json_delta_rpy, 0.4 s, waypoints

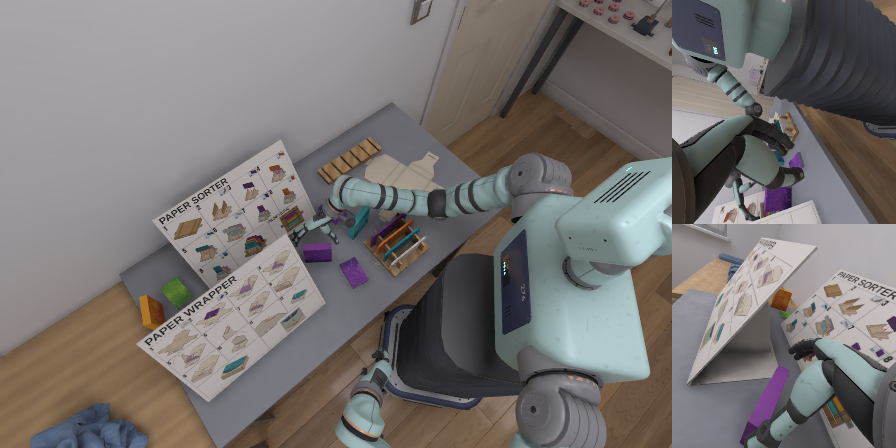R 531 -128 123, -9 41 -91, 98 22 0, 81, tips 13 -22 97, 18 100 98, 3 101 99. L 329 184 192, 27 -32 -91, 58 81 -11, 26, tips 13 -20 104, 20 -58 106, 6 -59 105. Base. Camera 400 288 1107, 8 -45 -89, -98 -18 1

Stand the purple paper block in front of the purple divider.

{"right": {"position": {"x": -0.6, "y": 0.5, "z": -14.8}, "rotation": {"roll": -0.4, "pitch": 0.4, "yaw": 0.5}, "thumb": {"thumb_x": 0.0, "thumb_y": 5.0, "thumb_z": 3.0}, "index": {"index_x": 0.0, "index_y": -6.0, "index_z": 4.0}, "middle": {"middle_x": 0.0, "middle_y": -5.0, "middle_z": 4.0}}, "left": {"position": {"x": 0.0, "y": -0.1, "z": -0.1}, "rotation": {"roll": 0.1, "pitch": 0.0, "yaw": 0.0}, "grip": 0.33, "thumb": {"thumb_x": 0.4, "thumb_y": 0.7, "thumb_z": -0.1}, "middle": {"middle_x": 0.0, "middle_y": 0.1, "middle_z": 0.0}}, "base": {"forward": 0.0, "left": 0.1, "turn_left": 0.0}}
